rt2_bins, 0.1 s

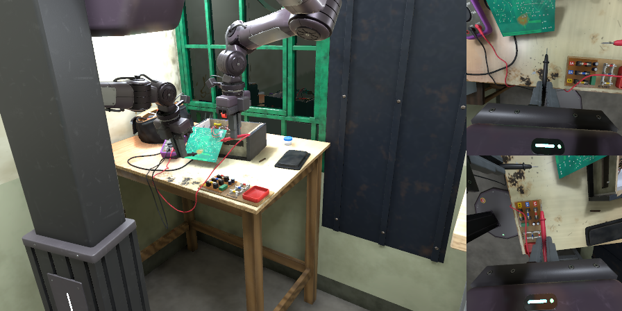R 437 -81 166, 1 0 -100, 97 -24 1, 8. L 393 87 103, 24 -5 -97, -25 -97 -1, 8. Base. Camera -515 -483 509, 85 37 -37, 38 -92 -5

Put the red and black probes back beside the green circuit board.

0 142 134 123 138 123 124 255 136 145 127 126 119 134 255 128 128 128
